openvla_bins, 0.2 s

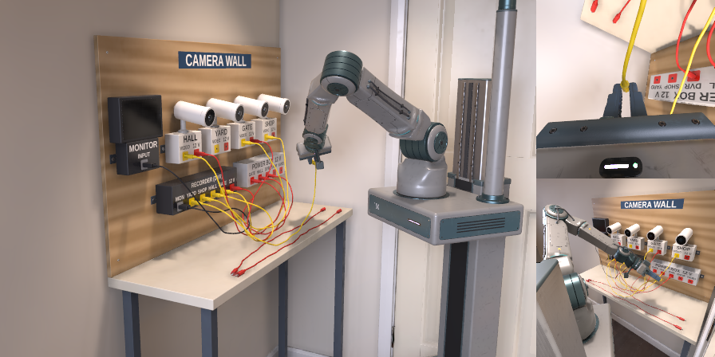R 158 -66 2010, 4 38 92, -97 25 -6, 11. Base. Camera 542, 0 -98 -19

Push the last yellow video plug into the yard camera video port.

112 118 98 135 108 109 0 128 128 128
